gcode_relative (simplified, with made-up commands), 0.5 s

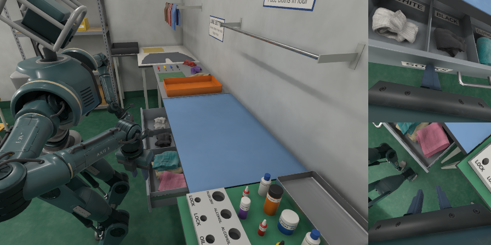R 294 -299 929, 8 15 -99, 87 -50 -1, 33. L 295 315 734, 68 -18 -72, -10 -98 15, 0. Base. Camera 327 -861 1472, 18 83 -52, 98 -22 0

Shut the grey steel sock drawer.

T2 G91 G1 X39.6 Y-0.4 Z-3.0 A3.0 B-9.4 C3.0 S1.4
